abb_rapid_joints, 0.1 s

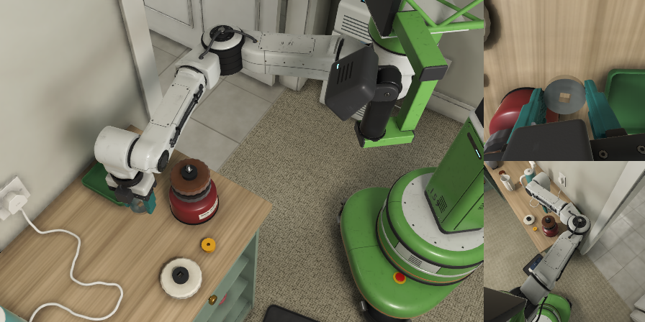R joints 27 86 -90 90 87 -90 0, 914 114 101, -1 0 -100, 89 -45 -1, 49. Torso joints 435. Base. Camera 748 694 1080, -8 -56 -82, -99 14 0
MoveAbsJ [26.9,86.1,-90.2,90.0,86.7,-90.2,-0.1], vmax, fine, tool0;
g_MoveTo 48.6;
Set_torso [434.6];
Set_base [0.0,0.0,0.0];

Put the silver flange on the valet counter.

MoveAbsJ [24.3,82.5,-93.6,84.5,83.1,-85.9,-2.8], vmax, fine, tool0;
g_MoveTo 38.8;
Set_torso [436.7];
